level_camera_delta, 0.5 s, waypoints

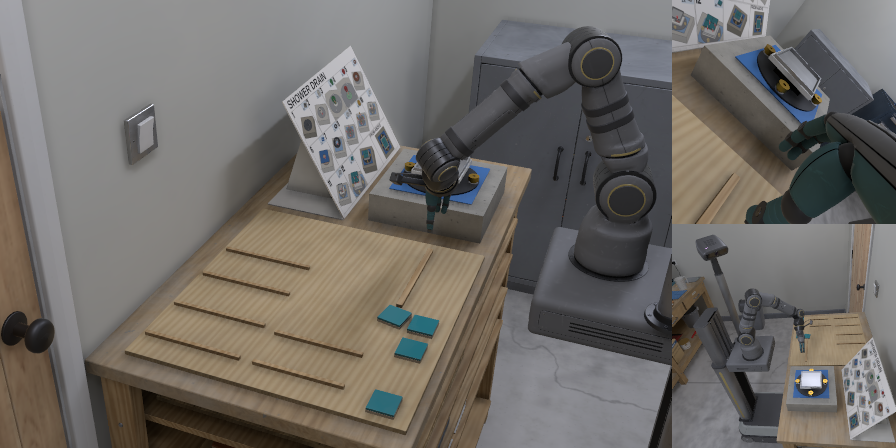R 216 834 1470, -3 100 6, 36 -4 93, 60, tips 13 3 105, 17 75 105, 4 76 105. Base. Camera 947, 1 50 86, 100 -2 0

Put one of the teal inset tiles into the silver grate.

R466547299496500497501t500499500i500500500m500500500 B500500500
